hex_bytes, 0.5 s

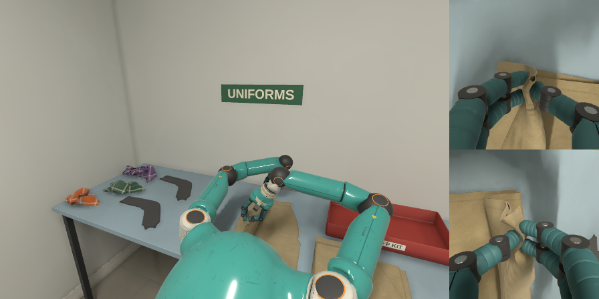R 76 569 847, -47 85 24, -78 -52 33, 0, tips 0 -12 145, 12 3 146, -12 2 146. L 235 641 1237, -21 83 52, 88 39 -27, 0, tips 0 13 144, 12 -3 146, -12 -4 146. Base. Camera 735, -1 32 95, 100 3 0

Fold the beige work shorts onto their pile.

82858089E6B67DB851FFF8008008008008008008008008007A791F84E8E2823881FFF800800800800800800800800800800800800
